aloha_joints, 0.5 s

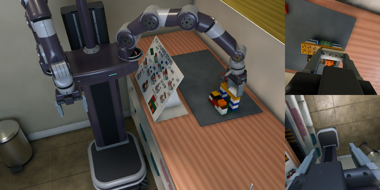R joints -11 3 25 125 0 27 11, 323 -134 224, 0 0 -100, 0 -100 0, 94. L joints 57 51 21 57 -6 44 42, 346 651 136, 0 13 -99, 100 7 1, 62. Torso joints 827. Base. Camera 1152 -14 975, -73 17 -66, 27 96 -6
[0.987, 0.894, 0.369, 1.001, -0.105, 0.767, 0.729, 0.66, -0.199, 0.054, 0.435, 2.183, 0.001, 0.471, 0.198, 1.00, 0.827, 0.000, 0.000, 0.000]

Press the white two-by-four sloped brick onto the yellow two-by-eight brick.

[0.988, 0.949, 0.371, 0.970, -0.107, 0.742, 0.731, 0.56, -0.207, 0.057, 0.433, 2.178, -0.003, 0.476, 0.210, 1.00, 0.827, 0.000, 0.000, 0.000]
